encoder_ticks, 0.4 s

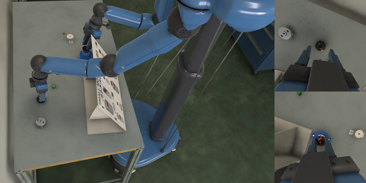R joints -4 -9 113 11 -87 -34, 433 -144 121, 27 22 -94, 64 -77 0, 30. L joints -7 31 51 -3 -76 31, 629 164 63, 11 4 -99, 39 -92 0, 62. Torso joints 842. Base. Camera 328 896 1198, -13 -57 -81, -99 0 16
1998,1940,3335,2179,1059,1657,30,1972,2400,2633,2010,1178,2395,62,842,0,0,2048

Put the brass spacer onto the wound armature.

1998,1950,3382,2173,1005,1679,30,1972,2400,2632,2011,1178,2395,62,842,0,0,2048
